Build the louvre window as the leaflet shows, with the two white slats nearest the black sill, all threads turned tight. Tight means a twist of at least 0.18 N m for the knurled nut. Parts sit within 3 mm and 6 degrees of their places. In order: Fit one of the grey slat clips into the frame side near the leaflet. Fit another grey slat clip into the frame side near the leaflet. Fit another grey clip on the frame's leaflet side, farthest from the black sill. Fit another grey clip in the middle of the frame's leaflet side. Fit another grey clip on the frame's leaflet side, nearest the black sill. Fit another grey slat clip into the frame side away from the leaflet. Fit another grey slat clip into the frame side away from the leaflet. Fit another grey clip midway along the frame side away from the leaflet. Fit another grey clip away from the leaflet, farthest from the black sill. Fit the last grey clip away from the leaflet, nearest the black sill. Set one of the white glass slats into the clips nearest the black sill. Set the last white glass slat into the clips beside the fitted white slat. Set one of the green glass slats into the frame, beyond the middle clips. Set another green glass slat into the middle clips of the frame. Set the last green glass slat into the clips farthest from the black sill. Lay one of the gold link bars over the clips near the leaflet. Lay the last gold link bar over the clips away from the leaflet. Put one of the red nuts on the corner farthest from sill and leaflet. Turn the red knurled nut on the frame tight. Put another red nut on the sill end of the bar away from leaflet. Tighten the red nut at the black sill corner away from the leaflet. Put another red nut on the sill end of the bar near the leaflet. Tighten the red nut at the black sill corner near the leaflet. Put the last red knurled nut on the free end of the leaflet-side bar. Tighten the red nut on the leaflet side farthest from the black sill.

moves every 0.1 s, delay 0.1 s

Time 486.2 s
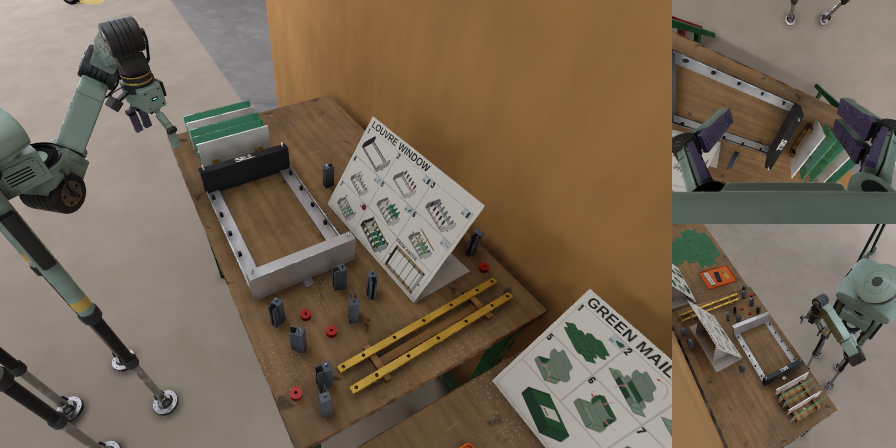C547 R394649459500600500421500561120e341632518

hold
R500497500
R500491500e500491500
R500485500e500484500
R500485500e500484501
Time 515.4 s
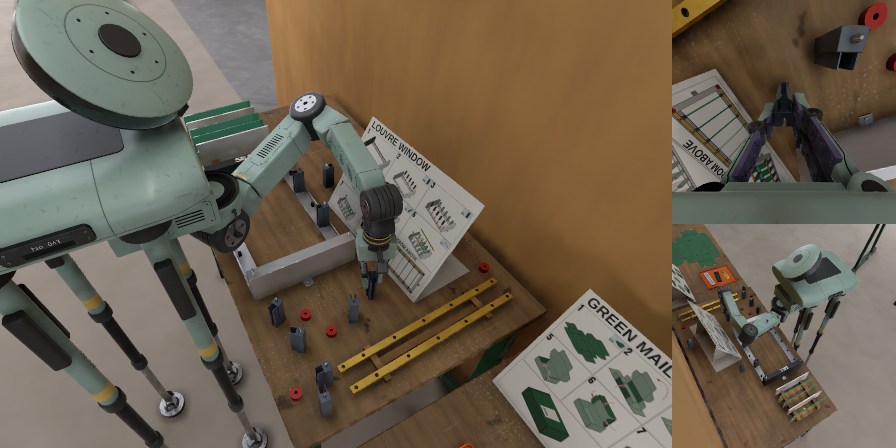C547 R525704393500600500400500491021e489644475

R500488501500501500500
R498475505500504500500
R492464516500513500500
R486458527500523500500
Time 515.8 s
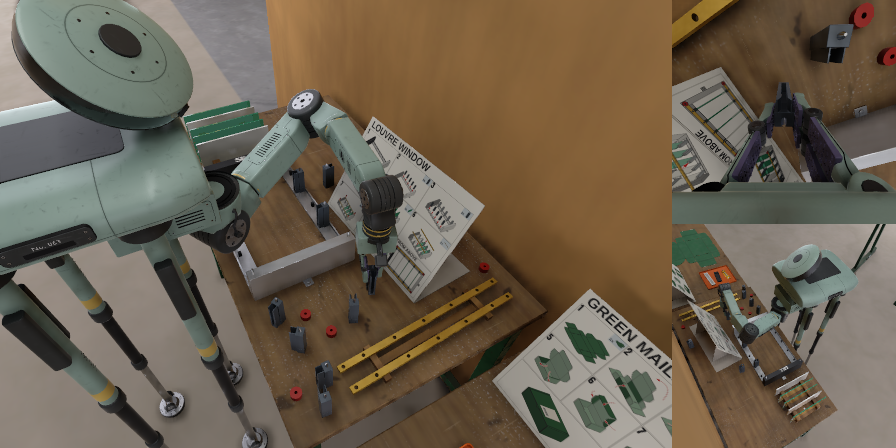C547 R525697394500600500400500495021e487643475

R482456535500529500500
R481456538500532500500
R480461540500534501500e466499517
R478467544501538501500e453489517
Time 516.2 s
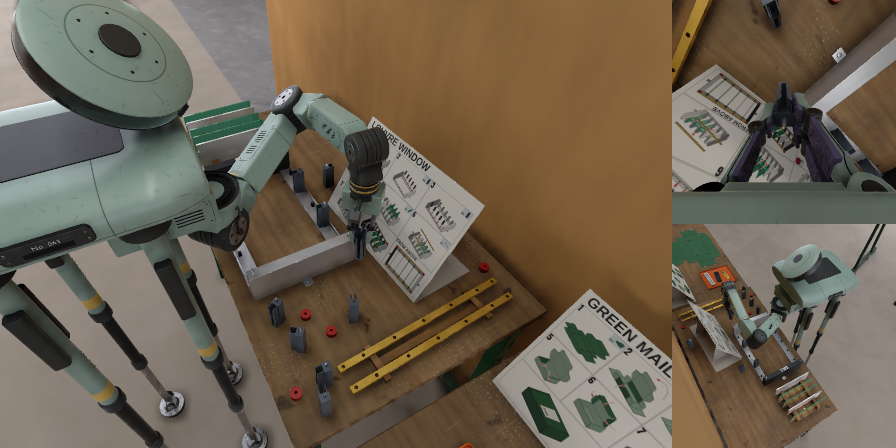C547 R518679409501600499407502537021e477644484

R475482549501541501500e441490518
R475501548501541501500e439498517
R480525539501533501500e448509515
R487542525501522500500e460512511
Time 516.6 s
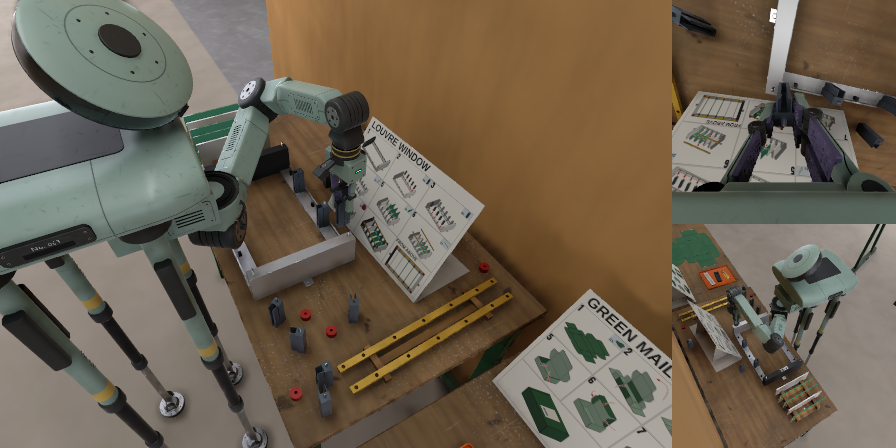C547 R508674428500600500442501582021e454642492

R494547511500511500500e477513507
R498542504e490515506
R500531501500500500500e498513504
R500521500
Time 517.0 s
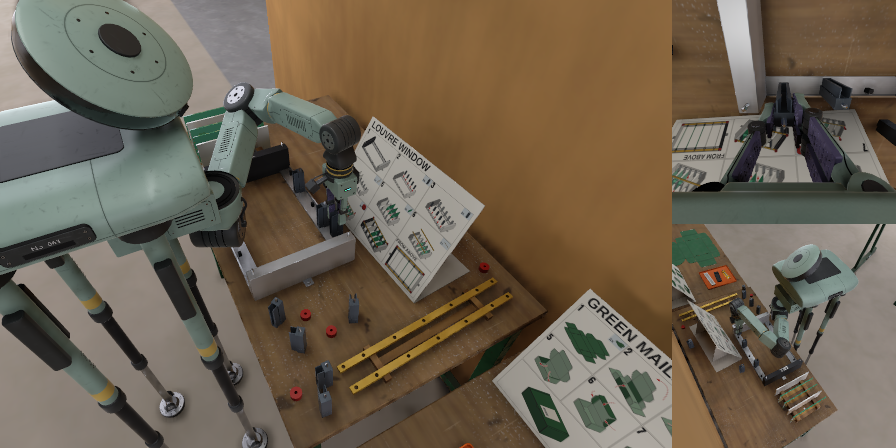C547 R506693433500600500454500589021e443648495

R500511500
hold
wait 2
R500500500
R500502499
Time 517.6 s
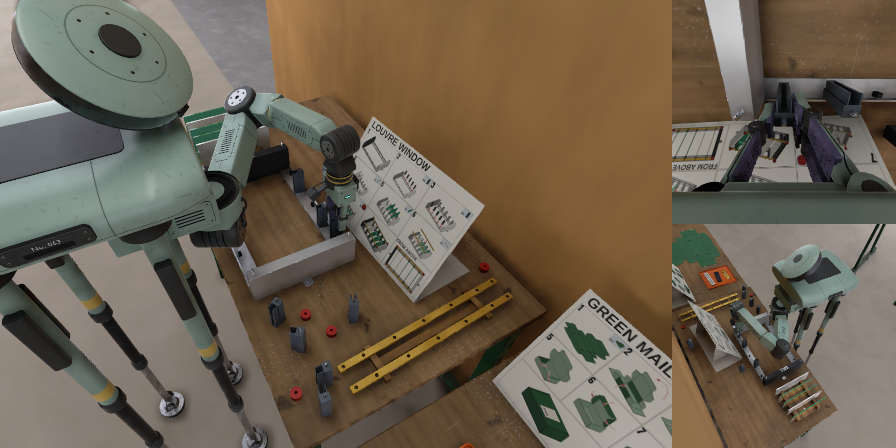C547 R506697433500600500454500589021e443651496

R500504499
R500504500
R500504500
R500504500
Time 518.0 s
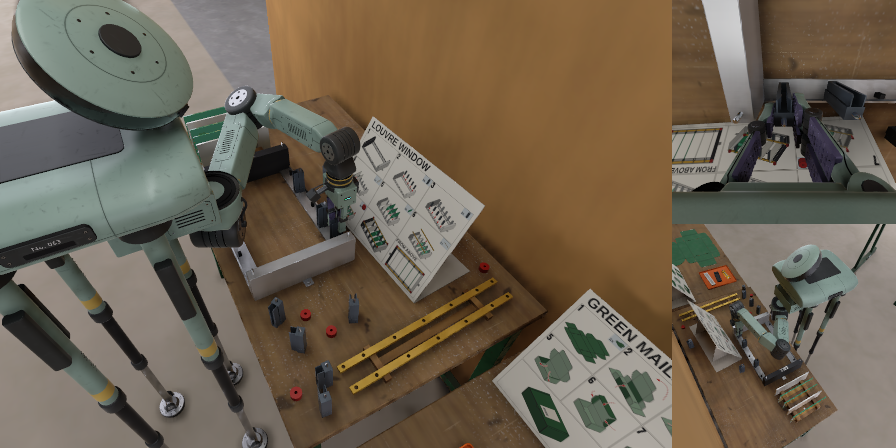C547 R506698433500600500454500589021e443651496

R500505500
R499505500500500500500
R499505500
R500505500
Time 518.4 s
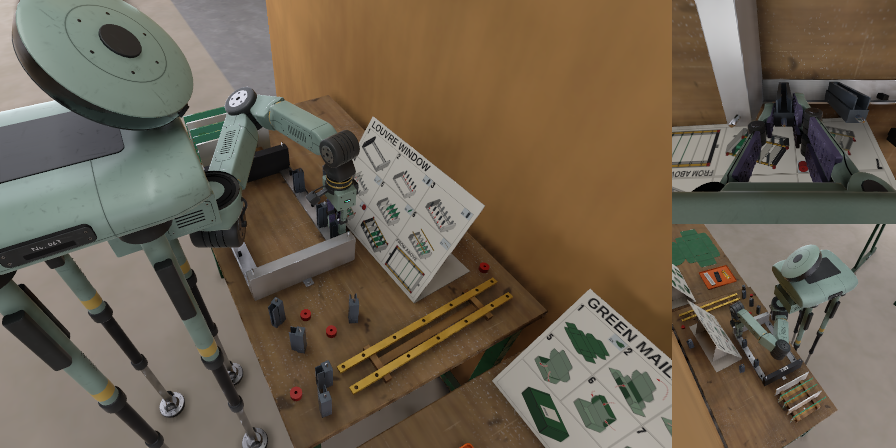C547 R506700433500600500454500589021e443652497

R500505499
R500504499
R500503500
hold
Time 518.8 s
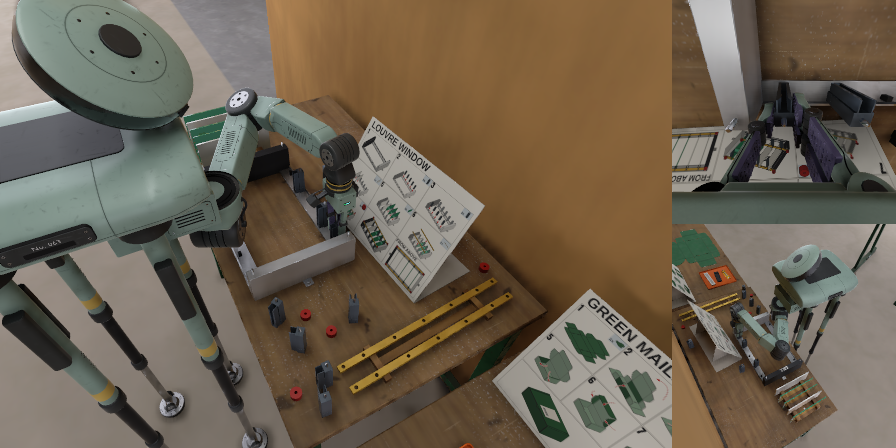C547 R506702433500600500454500589021e443653497

hold
R500500500
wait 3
R500500500500500500515
R500501500
hold
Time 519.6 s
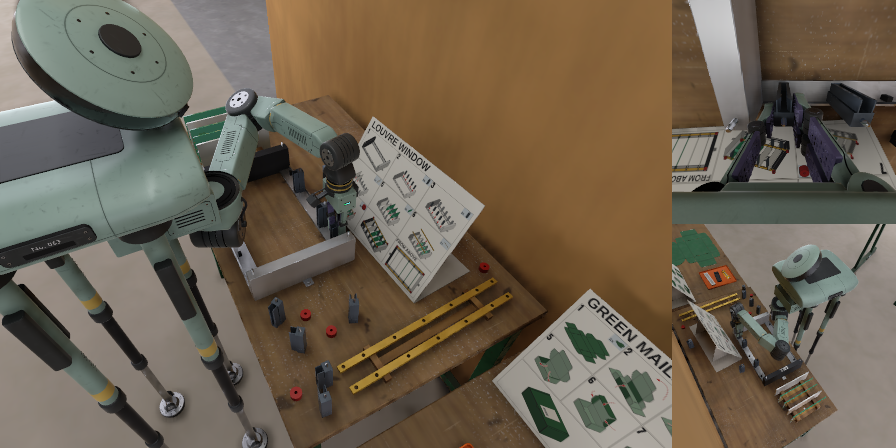C547 R506702433500600500454500589024e443653497

hold
hold
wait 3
R499495500
R499484500
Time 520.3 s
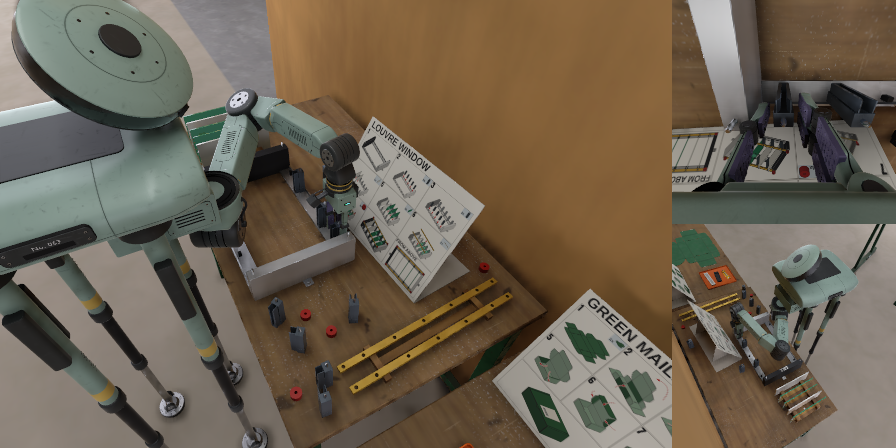C547 R506702433500600500454500589036e443653497

R500470499
R501457497500498500500
R502457487500492500506
R505473466500481501500
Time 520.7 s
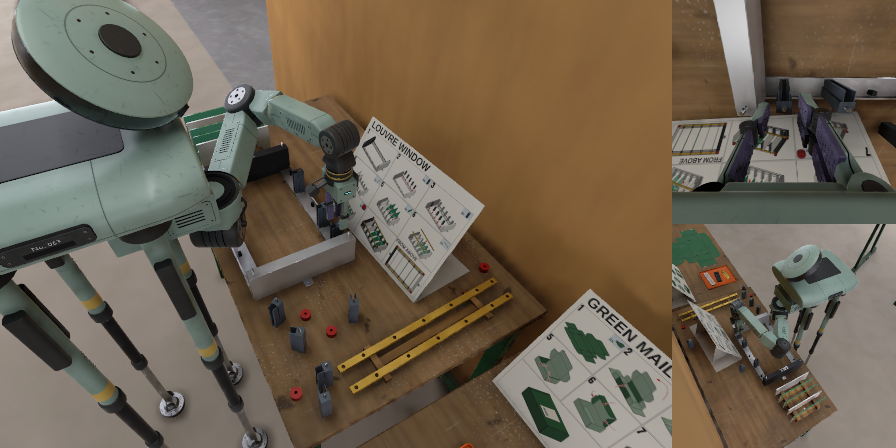C547 R506691432500600500453500588036e443648495

R509493448500471501500e539468481
R510501440500466500500e557486481
R509503439499465500500e567502480
R508503440499466500500e565502474
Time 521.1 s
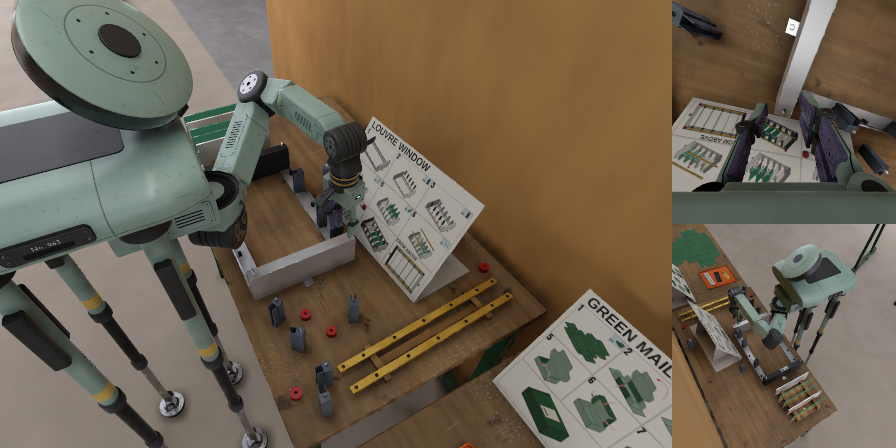C547 R508684414500600501424499566042e459636488

R509504440499466500500e562501468
R509503440499467499500e560503463
R508505445499469500500e556509462
R507507453499473500500e546510464
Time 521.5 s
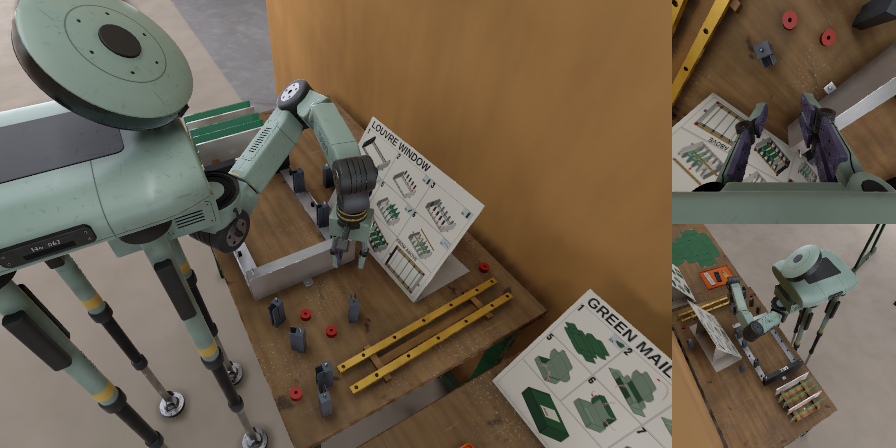C547 R512685389500600500402500522042e485637474

R505511464499479500500e530505472
R503514480499488499500e515503485
R501514493
hold
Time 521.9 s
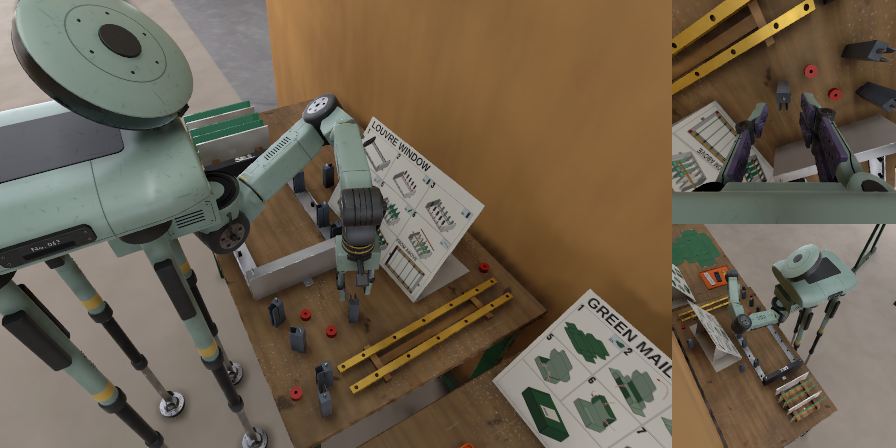C547 R514689373500600500400500492042e499638462

R500503500500500500500
hold
hold
R500514500500499500491
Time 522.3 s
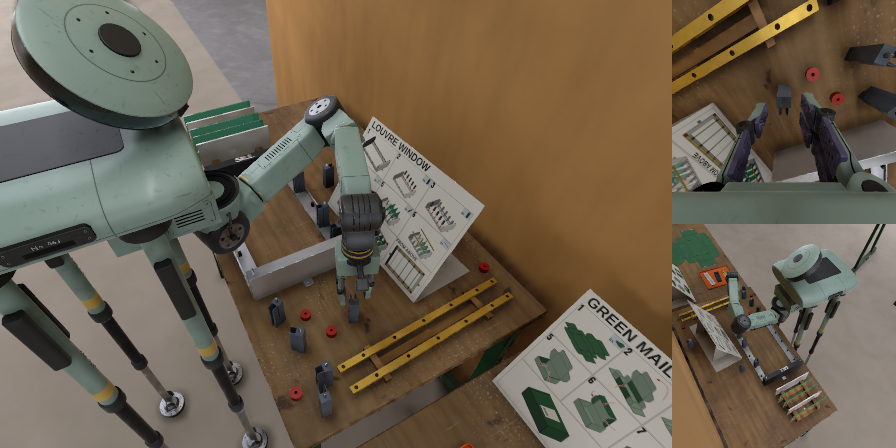C547 R514691373500600500400500491042e499639462

R500528500500498500500
R500532500500498500500
R500525500500499500464
R500514500
